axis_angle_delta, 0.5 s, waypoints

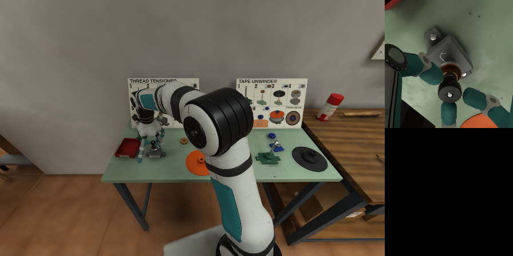R 573 193 85, 0 0 -100, -30 -95 0, 31, tips 0 -23 133, 111 -36 131, 14 19 132, -14 19 132, -111 -35 131. Base. Head -17 41. Camera 22 163 645, 72 -22 -66, -30 -96 0

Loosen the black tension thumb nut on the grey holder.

position: 0.0 -0.1 0.0; rotation: -0.01 0.01 -1.00 25.7; gripper: 1.8; thumb: 0.0 0.7 0.0; index: 0.2 -0.1 -0.2; middle: -0.5 -0.5 0.1; ring: 0.4 -0.6 0.1; little: -0.2 -0.1 -0.2
